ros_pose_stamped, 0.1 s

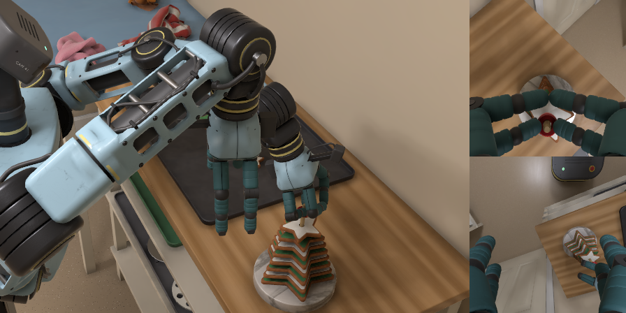R 398 -259 370, 0 0 -100, 0 100 0, 112, tips 19 -66 131, 19 66 131, -19 66 131, -19 -66 131. L 574 -118 186, 43 -19 -89, -40 -92 0, 0, tips 19 9 106, 19 -7 105, -19 -14 109, -19 13 109. Base. Camera 310 -882 912, 12 78 -61, 99 -12 4
right_pose: {position: {x: 0.3983, y: -0.2591, z: 0.3696}, orientation: {x: 0.000, y: -1.000, z: -0.001, w: 0.001}}
right_gripper: {position: 0.1117}
right_thumb: {thumb_x: 0.0186, thumb_y: -0.0658, thumb_z: 0.1312}
right_index: {index_x: 0.0186, index_y: 0.0657, index_z: 0.1312}
right_middle: {middle_x: -0.0186, middle_y: 0.0657, middle_z: 0.1312}
right_ring: {ring_x: -0.0186, ring_y: -0.0657, ring_z: 0.1312}
left_pose: {position: {x: 0.5739, y: -0.1184, z: 0.1855}, orientation: {x: 0.950, y: -0.200, z: 0.234, w: 0.048}}
left_gripper: {position: 0.0000}
left_thumb: {thumb_x: 0.0186, thumb_y: 0.0088, thumb_z: 0.1062}
left_index: {index_x: 0.0186, index_y: -0.0069, index_z: 0.1053}
left_middle: {middle_x: -0.0186, middle_y: -0.0140, middle_z: 0.1094}
left_ring: {ring_x: -0.0186, ring_y: 0.0135, ring_z: 0.1092}
base: {forward: 0.0000, left: 0.0000, turn_left: 0.000}

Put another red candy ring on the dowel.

right_pose: {position: {x: 0.3985, y: -0.2591, z: 0.3695}, orientation: {x: 0.000, y: -1.000, z: -0.001, w: 0.001}}
left_pose: {position: {x: 0.5737, y: -0.1179, z: 0.1578}, orientation: {x: 0.950, y: -0.199, z: 0.234, w: 0.048}}
left_gripper: {position: 0.0003}
left_thumb: {thumb_x: 0.0186, thumb_y: 0.0086, thumb_z: 0.1061}
left_index: {index_x: 0.0186, index_y: -0.0068, index_z: 0.1055}
left_middle: {middle_x: -0.0186, middle_y: -0.0063, middle_z: 0.1048}
left_ring: {ring_x: -0.0186, ring_y: 0.0065, ring_z: 0.1042}
